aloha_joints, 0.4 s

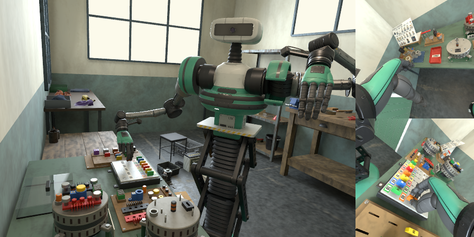R joints -33 30 39 102 86 -83 -84, 236 -430 62, 4 10 -99, 57 81 10, 2, tips 15 38 123, 24 55 125, 6 55 125, -10 43 56, -22 42 51. L joints 71 96 -42 130 88 -79 37, 378 331 439, 0 0 -100, -100 0 0, 96, tips 15 12 123, 21 -106 124, 4 -106 125, -13 -107 122, -28 -104 102. Torso joints 349. Base. Camera 1162 345 554, -86 -46 -22, -49 87 6
[1.237, 1.680, -0.725, 2.272, 1.534, -1.383, 0.641, 1.00, 0.015, 0.012, 0.123, 0.021, -0.106, 0.124, 0.004, -0.106, 0.125, -0.013, -0.107, 0.122, -0.028, -0.104, 0.102, -0.580, 0.515, 0.688, 1.775, 1.494, -1.455, -1.465, 0.02, 0.015, 0.038, 0.123, 0.024, 0.055, 0.125, 0.006, 0.055, 0.125, -0.010, 0.043, 0.056, -0.022, 0.042, 0.051, 0.349, 0.000, 0.000, 0.000]

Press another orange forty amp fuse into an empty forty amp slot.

[1.237, 1.665, -0.721, 2.268, 1.526, -1.395, 0.645, 1.00, 0.015, 0.012, 0.123, 0.021, -0.106, 0.124, 0.004, -0.106, 0.125, -0.013, -0.107, 0.122, -0.028, -0.104, 0.102, -0.567, 0.514, 0.667, 1.744, 1.484, -1.444, -1.484, 0.00, 0.024, 0.088, 0.085, 0.017, 0.026, 0.108, 0.004, 0.029, 0.107, -0.011, 0.042, 0.056, -0.021, 0.041, 0.051, 0.349, 0.000, 0.000, 0.000]
